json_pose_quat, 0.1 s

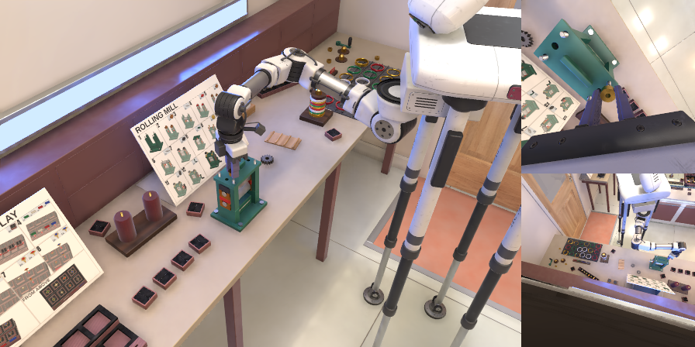R 679 201 229, 0 0 -100, -66 75 0, 23. Base. Camera 380 1172 1110, 16 -73 -66, -98 -22 0
{"arm": {"position": [0.679, 0.201, 0.229], "rotation": [0.002, -0.354, 0.935, 0.002], "gripper": 0.023}, "base": [0.000, 0.000, 0.000]}

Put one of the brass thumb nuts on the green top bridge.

{"arm": {"position": [0.678, 0.201, 0.219], "rotation": [-0.001, -0.399, 0.917, 0.001], "gripper": 0.000}}
